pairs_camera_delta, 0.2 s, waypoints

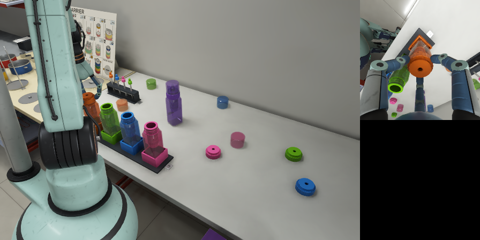R -364 -92 1008, 4 81 59, 41 -55 73, 50, tips 0 -32 146, 30 16 146, -29 16 146. Base. Camera 671, -5 -81 -59

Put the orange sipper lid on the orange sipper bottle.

position x=+0 y=+0 z=+1 rotation rx=+1.4 ry=+23.8 rz=+17.4 grip=-15 thumb thumb_x=+0 thumb_y=+11 thumb_z=-3 index index_x=-16 index_y=-7 index_z=-6 middle middle_x=+15 middle_y=-8 middle_z=-5 | base forward=+0 left=+0 turn_left=+0.0
